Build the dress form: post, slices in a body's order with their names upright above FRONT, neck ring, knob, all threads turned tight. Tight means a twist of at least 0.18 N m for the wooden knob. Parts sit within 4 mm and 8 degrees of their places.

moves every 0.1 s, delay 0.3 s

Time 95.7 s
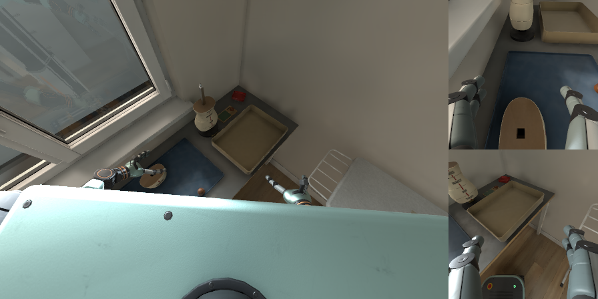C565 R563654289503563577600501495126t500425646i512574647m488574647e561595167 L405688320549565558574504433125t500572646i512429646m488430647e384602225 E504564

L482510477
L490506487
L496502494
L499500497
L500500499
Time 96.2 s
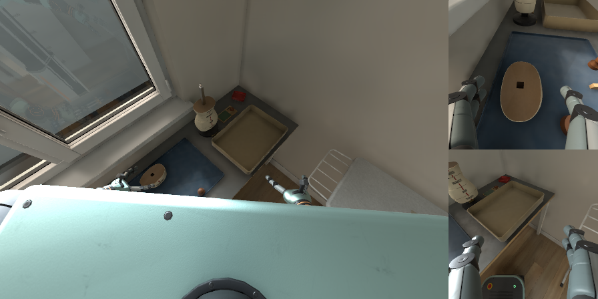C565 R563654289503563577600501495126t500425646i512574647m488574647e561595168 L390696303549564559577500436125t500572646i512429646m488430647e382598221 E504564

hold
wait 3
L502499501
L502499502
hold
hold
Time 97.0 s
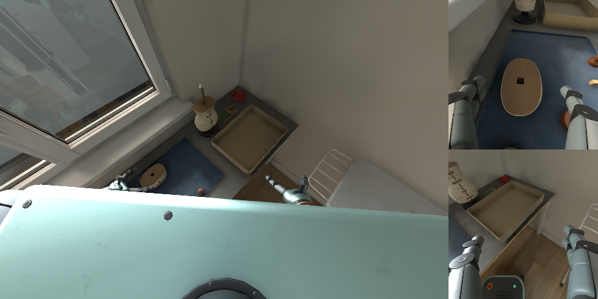C565 R563654289503563577600501495126t500425646i512574647m488574647e560595168 L389696302549565558577500436125t500572646i512429646m488430647e382598220 E504564

hold
L502504502
L505510505
L508518508
L509524511
L510526511
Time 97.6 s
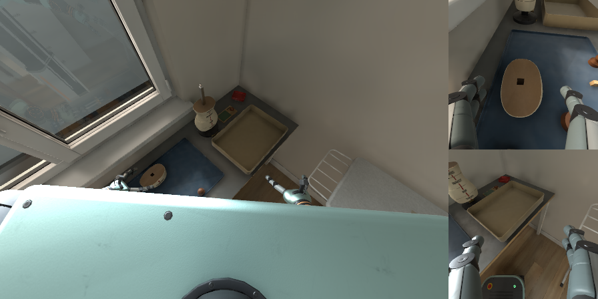C565 R563654289503563577600501495126t500425646i512574647m488574647e560595168 L390697302549565558577500436125t500572646i512429646m488430647e383599221 E504564

L510523510
L508519508
L506514506
L504509504
L503506503
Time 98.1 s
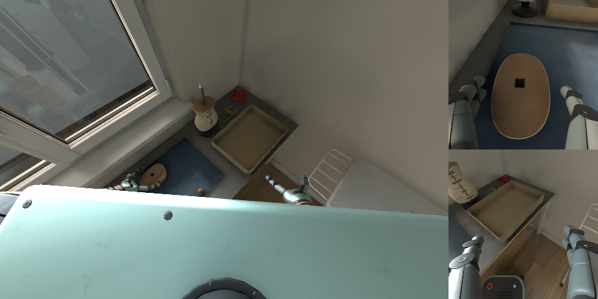C565 R563654289503563577600501495126t500425646i512574647m488574647e560595167 L394709307549564559577500436125t500572646i512429646m488430647e392610230 E504564

hold
hold
hold
hold
hold
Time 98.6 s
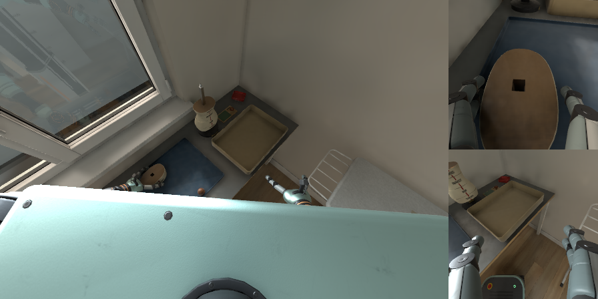C565 R563654289503563577600501495126t500425646i512574647m488574647e560595167 L396714310549564559577500436125t500572646i512429646m488430647e397614236 E504564

L499499499
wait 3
Lt500495500i500506500m500505500
hold
Lt500496500i500506500m500505500
Lt500497500i500505500m500505500
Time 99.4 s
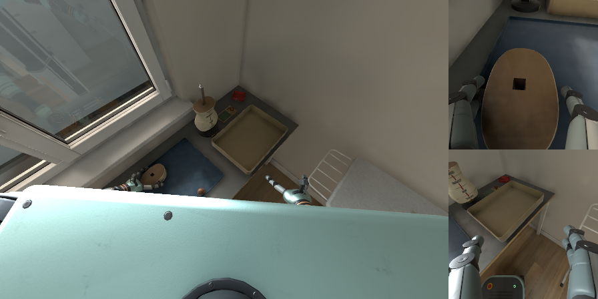C565 R563654289503563577600501495126t500425646i512574647m488574647e560595167 L395714309549565559577500436124t500571646i512430646m488430647e396614236 E504564

Li500506500m500505500
Lt500498500i500506500m500505500
Lt500497500i500506500m500505500
Lt500497500i500506500m500505500
Lt500496500i500500501m500505500
Lt500501500m500505500
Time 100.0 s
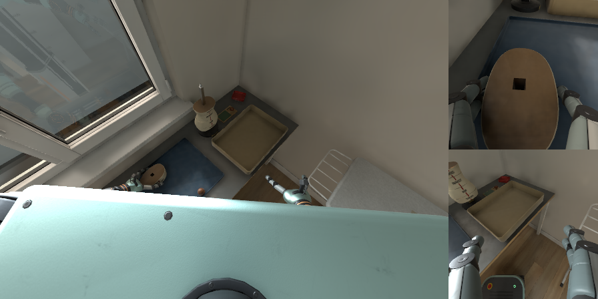C565 R563654289503563577600501495126t500425646i512574647m488574647e560595167 L395714309549565559577500436107t500564646i512441646m488440647e396614236 E504564

Lt500494501i500507501
Lt500480501i500518500m500514501
Lt500466500i500526499m500523500
Lt500463499i500528499m500527500
L500497500t500462498i500530498m500529499
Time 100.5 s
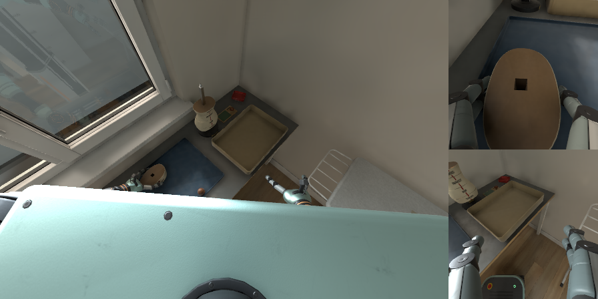C565 R563654289503563577600501495126t500425646i512574647m488574647e560595167 L395714309549565558577500436100t500562646i512445647m488444646e396614236 E504564

L500493500
L500484500m500528499
L500474500i500529498
L500469499
L501473499
L502482500
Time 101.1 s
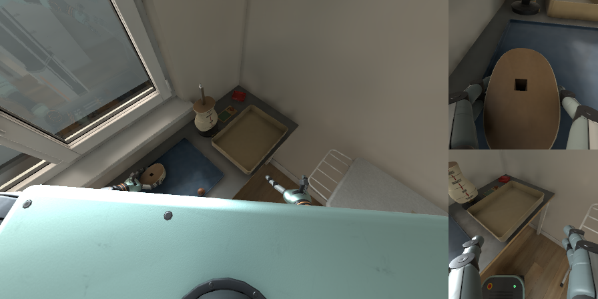C565 R563654289503563577600501495126t500425646i512574647m488574647e560595167 L395709309549565558577500436098t500561646i512446647m488445647e394612232 E504564

hold
hold
hold
hold
hold
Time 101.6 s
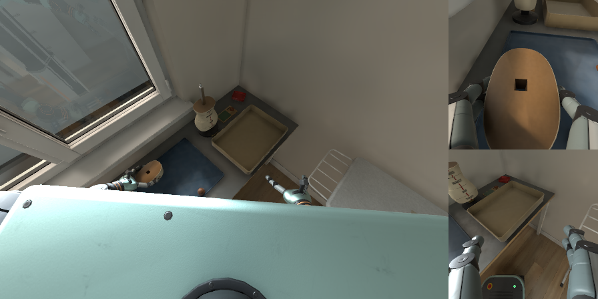C565 R563654289503563577600501495126t500425646i512574647m488574647e560595168 L395700309549565558577500436098t500560646i512446647m488445647e387605224 E504564

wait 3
L504494504
L507488509500501500500
L512479515500502500500
L516471521500503500500
L520463528499503500500
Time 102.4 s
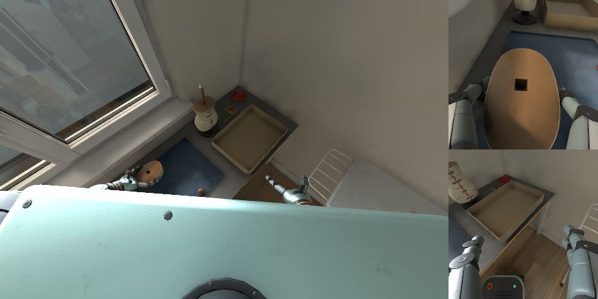C565 R563654289503563577600501495126t500425646i512574647m488574647e561595167 L396700310549565559577500436098t500560646i512446647m488445647e387605224 E504564

L523459533499504500500
L524456535500504499500
L524456535500504499500
L524456535500505500500
L525456535499505500500
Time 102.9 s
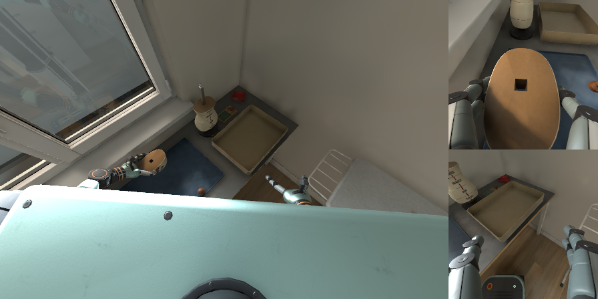C565 R563654289503563577600501495126t500425646i512574647m488574647e560595168 L405684322552565555573499432098t500560646i512446647m488445647e381599226 E504564

L524457534499504500500
L524457533500504500500
L525456534500504500500
L524458533500504500500
L522460530500504500500
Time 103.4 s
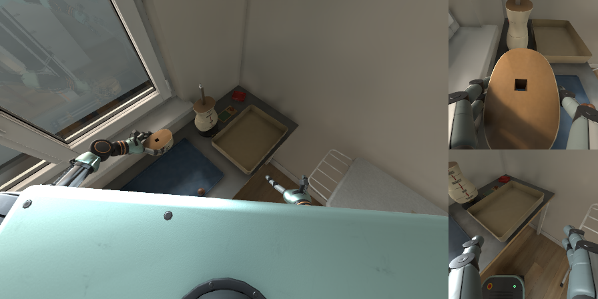C565 R563654289503563577600501495126t500425646i512574647m488574647e560595167 L417662340557566550567498426098t500560646i512446647m488445647e378598236 E504564

L519466525500503500500
L513477517500502500500
L509484511
L504492504
L502496501500500499500
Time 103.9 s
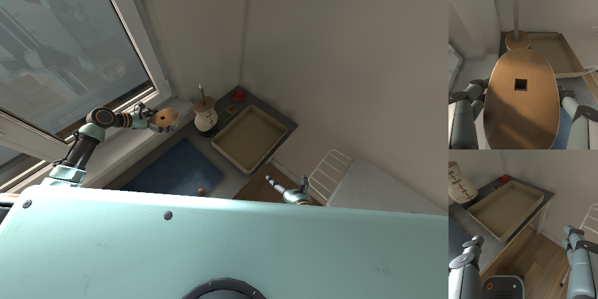C565 R563654289503563577600501495126t500425646i512574647m488574647e560595167 L429641356560566545562498421098t500560646i512446647m488445647e384604251 E504564

hold
hold
B500499500
B501491500
B503476500
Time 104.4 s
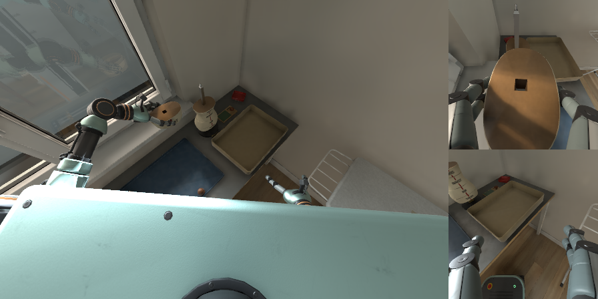C565 R563654289503563577600501495126t500425646i512574647m488574647e560595167 L431637360561566545561498421098t500560646i512446647m488445647e387605255 E504564

B505460500
B506451500
B506450500
L504498499500500501500 B505458499
L495500499 B504472499
